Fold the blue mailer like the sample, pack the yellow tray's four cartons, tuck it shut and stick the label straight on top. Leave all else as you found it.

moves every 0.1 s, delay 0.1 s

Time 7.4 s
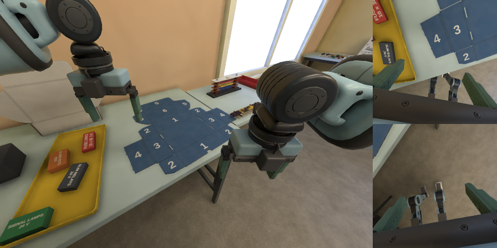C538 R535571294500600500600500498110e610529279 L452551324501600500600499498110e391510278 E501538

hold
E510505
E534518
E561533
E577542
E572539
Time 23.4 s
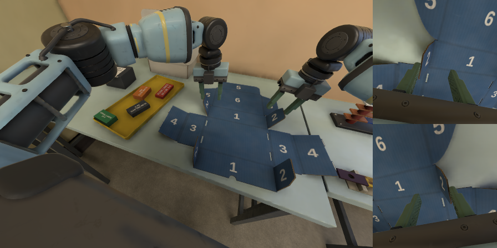C549 R578576338483598506594518470046e602535260 L525577354518598495594482471046e446526323 E522549

R479510507505500516500 L521510494495500485500
R481514507505500516492 L520515494495500484492
R483522506504500515500 L518522495495500485500e491521503
R485526506504500513500 L515526496495500487500e493523502
R489527504503500510500 L512526497497500490500
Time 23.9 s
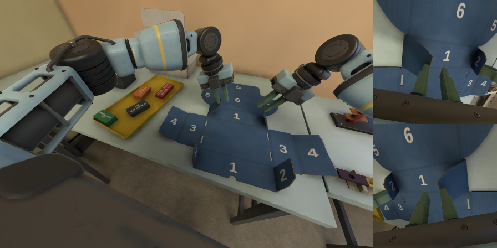C549 R567579341457589513585545473022e603543258 L536581350543589487585455473022e443534324 E522549

R491521503502500506500 L510521496498500494500
R494518502501500503500 L507518497499500497500
R495513502 L504512499
R494496502e499494502 L502487500501500502500
R494480502500500499500 L498464500502500506513
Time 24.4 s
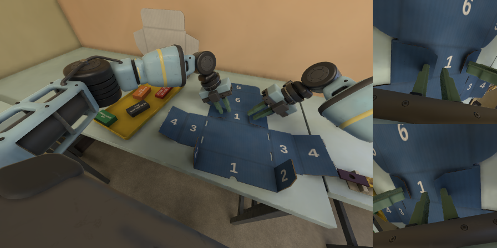C550 R563590342448584516580555475022e603551257 L541591348552584484580445475022e442542324 E522549

R501470500499500496500 L487452503503500511500
R508470497498500493513 L476456504505500514507e501460497
R512473496497500491500 L472471490508499513500
R514476496497500490500 L472486473510498511500
R515481497497500489500 L474497461510498508500
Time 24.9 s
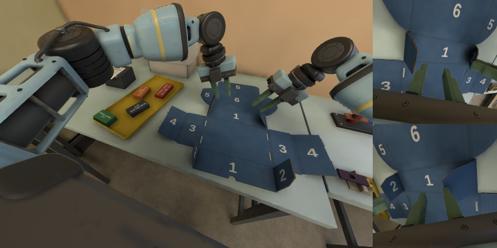C550 R564577342456589514585546474035e602541259 L533571347535593492589464472030e441525323 E522549

R515487498497500489495 L477502456511499506500
R514493500496500490500 L479505453511499505500e481481495
R514498502496500490500 L480505453511498505500e488479494
R514502504497500489500 L479504453511498505500e494481494
R513503504497500489500 L479504453510499505500e500482494
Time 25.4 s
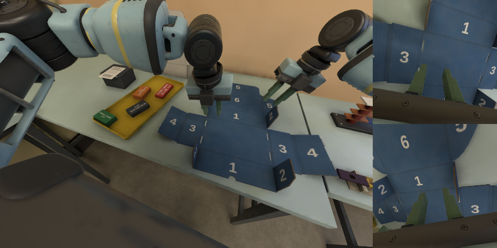C550 R572571341474596508592527471030e598533262 L520572324524596513593481469030e429515321 E522549

R514504505497500489500 L480504453510499505500e506481494
R514504505497500489500 L480504453511498505500e516480493
R514504505497500489500 L480504452511498505500e524480492
R513503504497500490500 L481504455510498505500e529486494
R508502502498500494500 L488503473506499503500e520495497
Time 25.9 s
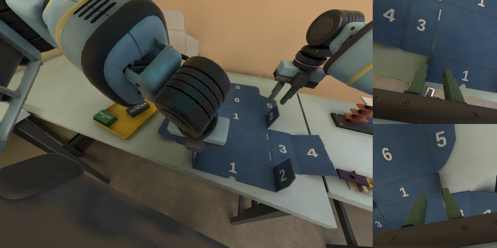C550 R580573344496600501595504470030e588529268 L507574296514592536595497470030e438503317 E522549

L496501491
hold
hold
R501512500 L499511505
R501525499 L498522510
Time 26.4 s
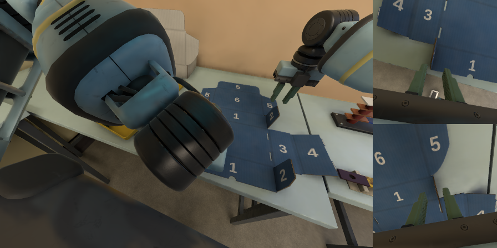C550 R582573344500600500595500470030e587530268 L505575291513591539595500470030e440504317 E522549

R502531499 L498527513
R502527499500500500470 L499525512500499500470
R499516500 L502515506
R496505501 L505505500500500500500
L504500498
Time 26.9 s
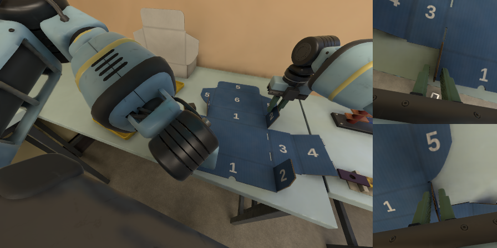C550 R582585344500600500595500470009e589536267 L504586296512591539596500471014e440511320 E522549

L501500499
hold
hold
R500498498506500498508e518495491 L501498503494500502508
R499495496512500496500 L501496505489500503500
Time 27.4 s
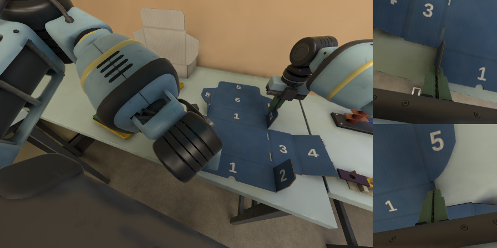C550 R581585344501600504595500470002e592535266 L505586296511593536595500470002e440511320 E522549

R499494494515500495500 L501495506486499504500
R498494493516499495500 L502496507484499505500
R497494492518499495500 L502496508482499506500e489507503
R497495491519499495500 L502497508482499505500e494508502
R497496491518499495500 L502498509482500505500
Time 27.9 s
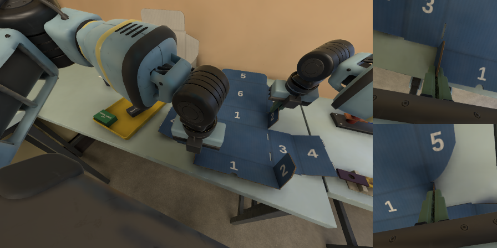C549 R580581341510594531595500470002e606534255 L506583300503599510595500470002e434514321 E522549

R496497490516500495500 L503499509482500505500
R495498487512500497500 L503499512485499505500
R493500481505499499500 L505500517
R490503475498498501500 L508502524501499500500
R485507471490497505508e505496493 L512504530508498496508
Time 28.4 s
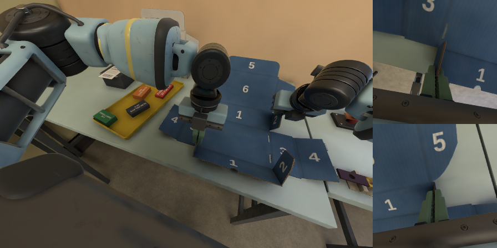C550 R580578333519583552595498468003e616534244 L507581305493599485595502469004e434519323 E522549

R480512468484496508508 L515508534514498493508
R480519468482496508500 L515513534516498491500e500497499
R482524470483497508508 L514516531514498492500
R485529474486497507500 L512520529513498493508
R489526482490497506500 L510521524512499495500
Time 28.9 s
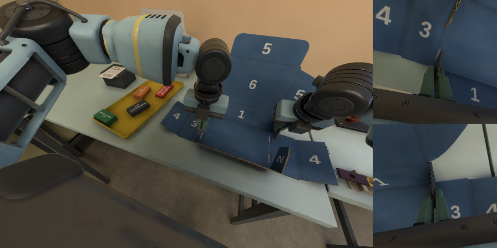C549 R575582319514592536595498468006e619533242 L512583320499600501595501469006e436518323 E522549

R493519492493497504500
L502510506
L502508504503498499500
hold
hold
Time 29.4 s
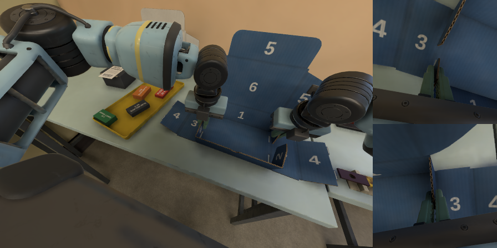C549 R573585315511594531595499469005e619534241 L514585324503600508595500470006e436519323 E522549

R496515497
R495519493
R495518495
hold
L501507502
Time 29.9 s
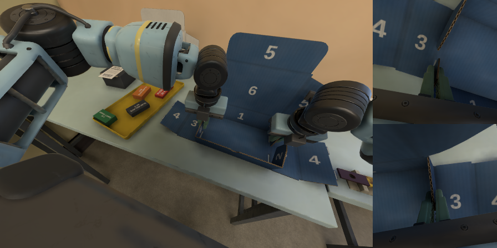C549 R572588313512594532595499469005e620536240 L514585324503600508595500470005e436519323 E522549

hold
L501507502502499500530
hold
L501506502502500500500
R500503501499500501508 L500501501507504498500
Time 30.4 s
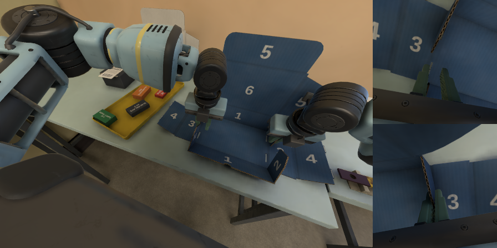C550 R571590312509595530596500471003e619537240 L514587324503599510595500470035e436520322 E522549

L497500500512507496500
L496501499514508495500
L496501499514508495500
L497501495515505494500
R501501500500500499508 L497502493515501493500
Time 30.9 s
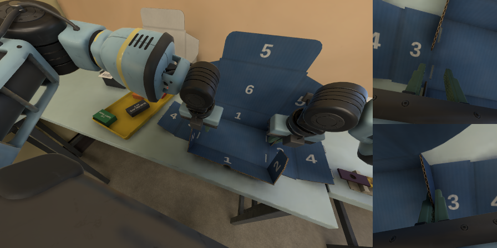C550 R571590313509595530596501470003e619537240 L512587323513594530591500459035e431518322 E522549

L497502494515500493500e500496499
L498502497516500493500
L501502502516500493500
R500501501 L504502508514500494500
L508498519511500495500
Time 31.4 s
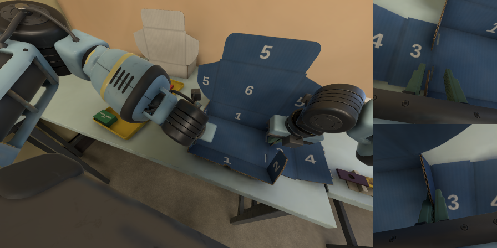C550 R571591313509595530595500470002e620537240 L512589323526578557591500458035e432519323 E522549

L510497528507500497500e501501500
L511502534e500500500
L511508535
L512517532
L514524527501500500464
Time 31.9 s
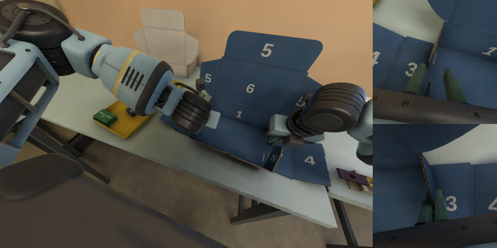C549 R571590313509595530595500470003e619537240 L517587337528574562591500459035e432519323 E522549

L509522515
hold
hold
hold
hold
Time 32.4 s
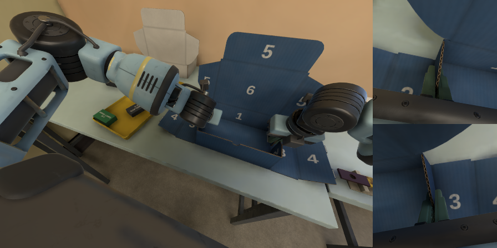C549 R571590313510595530595500469003e620537240 L520591342527574562591500460002e435523323 E522549

R499500501499499500525
R499496500499499501500
R498478497498499505500e501488497
R498460494498500508500e504482492
R504456491497501511500e509484484
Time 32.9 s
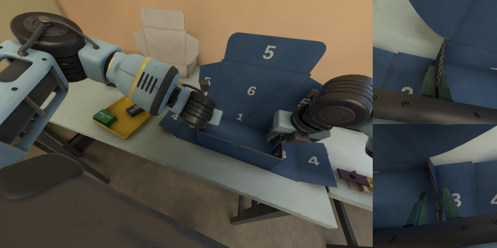C550 R571584312505596528595504470028e620535239 L521592342528574561591500459002e435523323 E522549

R513465488496501512500 L499505501
R528481487497501512500 L495505502
R541497485497501512500 L492505504
R547505484496501512500 L493505504
R546506484496501512472
